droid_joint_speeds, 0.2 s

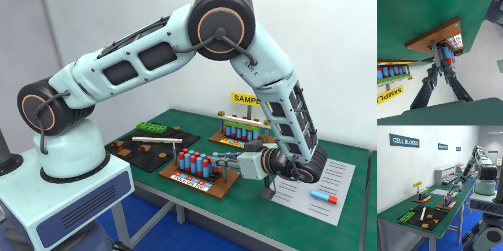R joints 68 62 18 95 29 77 -152, 371 -163 864, 18 90 -40, -98 20 0, 16. Torso joints 354. Base. Camera -180 -523 1300, 68 59 -44, 63 -78 -6

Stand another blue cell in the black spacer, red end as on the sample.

[0.02, 0.07, 0.00, -0.03, 0.01, -0.02, -0.04, 1.00, 0.000, 0.000, 0.000, 0.00]
